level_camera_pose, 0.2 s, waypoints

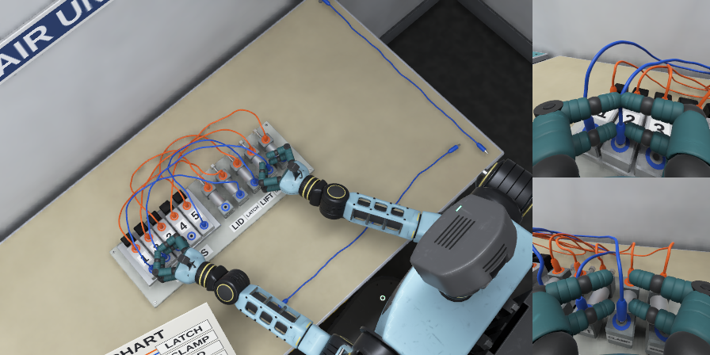R -83 1613 605, -81 17 56, 57 0 82, 14, tips 19 -15 109, 19 15 109, -19 15 109, -19 -15 109. L -345 1616 372, -88 17 44, 45 0 89, 0, tips 19 6 108, 19 -6 108, -19 -11 108, -19 10 108. Base. Camera 1703, -4 94 33, 100 4 0
R479903401419517556557500582014t500500500i500500500m500500500r500500500 L414904343412517544545500589000t500500500i500500500m500500500r500500500 B500500500

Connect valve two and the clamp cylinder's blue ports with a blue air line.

R479904401419517556557500582015t500500501 L414907343412517544545500589000t500488489i500518482m500519483r500482482 B500500499
